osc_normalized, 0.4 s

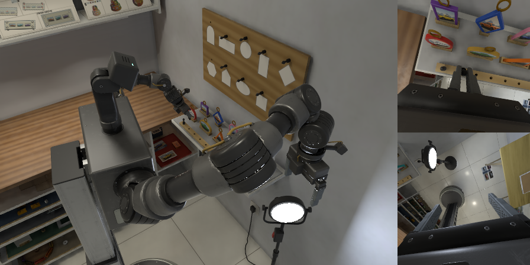R 502 -381 519, 0 0 -100, 0 -100 0, 110. L 504 591 118, 46 10 -88, 21 -98 -1, 13. Base. Camera 30 -828 1209, 27 72 -63, 93 -37 -3

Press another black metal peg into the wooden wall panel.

[0.000, 0.000, 0.000, 0.000, 0.000, 0.000, -1.00, 0.076, 0.056, 0.372, 0.096, -0.452, 0.011, 0.99, 0.000, 0.000, 0.000]
